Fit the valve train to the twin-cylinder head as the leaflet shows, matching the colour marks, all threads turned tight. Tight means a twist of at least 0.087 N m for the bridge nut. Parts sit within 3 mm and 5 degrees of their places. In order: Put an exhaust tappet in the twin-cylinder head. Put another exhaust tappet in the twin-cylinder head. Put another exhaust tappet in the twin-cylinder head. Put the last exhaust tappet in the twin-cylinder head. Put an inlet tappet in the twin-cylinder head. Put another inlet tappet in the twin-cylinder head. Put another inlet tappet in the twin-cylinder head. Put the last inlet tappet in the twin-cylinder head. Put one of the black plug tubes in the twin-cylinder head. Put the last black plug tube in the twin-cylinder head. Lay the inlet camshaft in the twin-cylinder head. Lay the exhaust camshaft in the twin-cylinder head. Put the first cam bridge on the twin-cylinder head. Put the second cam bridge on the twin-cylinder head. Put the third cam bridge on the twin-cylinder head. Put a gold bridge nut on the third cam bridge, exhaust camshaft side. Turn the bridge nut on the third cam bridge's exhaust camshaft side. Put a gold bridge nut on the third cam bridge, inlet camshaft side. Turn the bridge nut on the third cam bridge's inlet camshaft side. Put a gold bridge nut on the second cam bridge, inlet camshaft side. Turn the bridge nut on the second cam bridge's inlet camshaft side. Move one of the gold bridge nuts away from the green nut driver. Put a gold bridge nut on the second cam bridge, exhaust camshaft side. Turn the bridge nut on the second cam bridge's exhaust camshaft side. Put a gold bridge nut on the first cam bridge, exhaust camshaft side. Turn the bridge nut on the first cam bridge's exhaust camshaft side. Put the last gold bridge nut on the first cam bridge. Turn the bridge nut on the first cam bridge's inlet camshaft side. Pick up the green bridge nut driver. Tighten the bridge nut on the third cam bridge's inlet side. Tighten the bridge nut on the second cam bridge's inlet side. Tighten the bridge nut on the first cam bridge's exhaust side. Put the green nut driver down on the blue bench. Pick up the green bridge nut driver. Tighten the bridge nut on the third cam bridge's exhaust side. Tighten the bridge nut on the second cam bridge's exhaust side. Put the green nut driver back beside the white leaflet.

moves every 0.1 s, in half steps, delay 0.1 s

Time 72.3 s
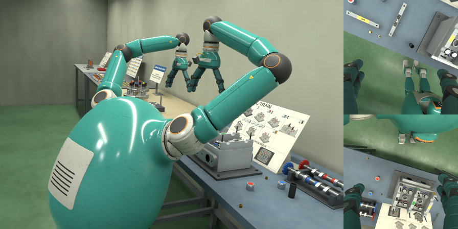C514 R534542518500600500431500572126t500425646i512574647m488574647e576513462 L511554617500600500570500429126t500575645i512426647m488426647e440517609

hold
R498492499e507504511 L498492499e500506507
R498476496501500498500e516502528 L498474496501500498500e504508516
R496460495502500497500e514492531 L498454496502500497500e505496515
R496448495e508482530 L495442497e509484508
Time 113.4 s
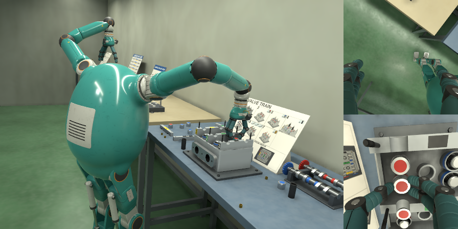C514 R581601568500600499408499460023t500480645i512520646m488520646e530521516 L395535737500600500582500442126t500575645i512426647m488426647e341511699

R500500500500498500500t500504499i500495499
R500500500500496500500t500501500i500498500m500499500
R500498500500496500500t500499500i500501500m500501500
R500494500500496500500t500498500i500502500m500502500
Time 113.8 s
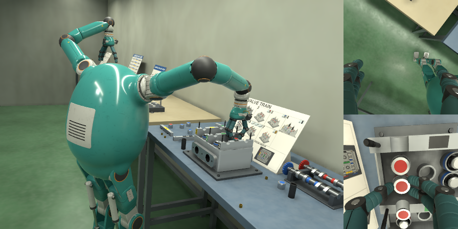C514 R581601568500600499409499458023t500480645i512520647m488520646e530521516 L395535737500600500582500442126t500575645i512426647m488426647e341511699

R500476500t500497500i500503500m500504500
R499454502500498500500t500501500i500500499m500501500
R492432512500496500500t500495500i500505500m500505500
R485418527500494500500t500495500e500506500
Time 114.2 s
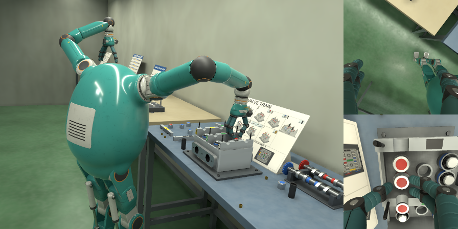C514 R580593568500600499410499456028t500478645i512522646m488523647e529520515 L395535737500600500582500442126t500575645i512426647m488426647e341511699

R473430550499492502500m500504500
R463452571500488503500t500497500
R455470583502484501500
R451484587500484500500i500501500
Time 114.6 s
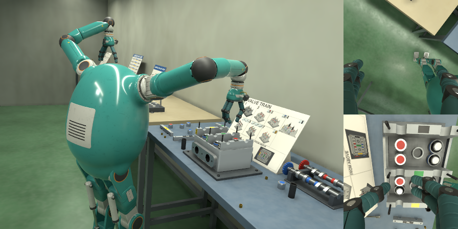C514 R574580580499600499414499449037t500472645i512526647m488526647e533521519 L395535737500600500582500442126t500575645i512426647m488426647e341512699

R452494590500484500500
R450502592500484500500
R450508592502484501500
R453510589502484501500
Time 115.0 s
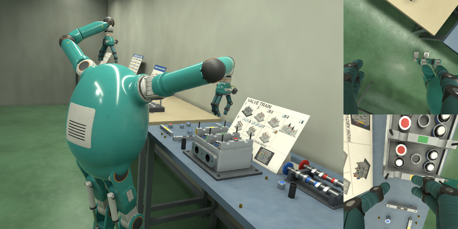C514 R564578598500600499420499440038t500472645i512527647m488527647e542522526 L395535737500600500582500442126t500575645i512426647m488426647e341512699

R453512589502484501500
R453514589500484500500
R453518589500482500500
R452520590502484501500e542514592
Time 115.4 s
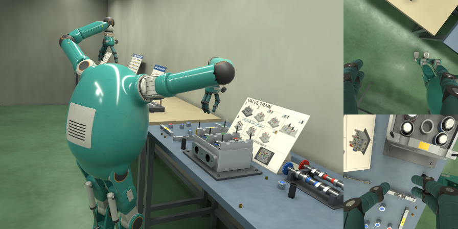C514 R553581617500600499428499431038t500472645i512527647m488527647e554526543 L395535737500600500582500442126t500575645i512426647m488426647e341512699

R453522589502484501500e533510597
R453522586500484500500
R453526586500484500500
R454528587502484501500
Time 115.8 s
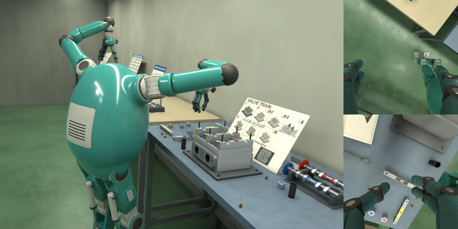C514 R542586637500600499437499422038t500472645i512527647m488527647e562529565 L395535737500600500582500442126t500575645i512426647m488426647e341511699

R454528587503484500500
R453528586501484498500e498516601
R452530583500484500500e489516599
R454532584502484501500e483522596
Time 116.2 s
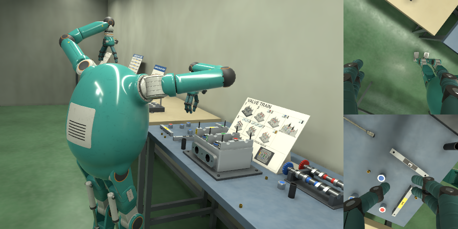C514 R532592656500600499447499415038t500472645i512527647m488527647e563534588 L395535737500600500582500442126t500575645i512426647m488426647e341511699

R455532586503482500500e476522593
R454536584501482498500
R454536584503484500500
R454542582502484501500
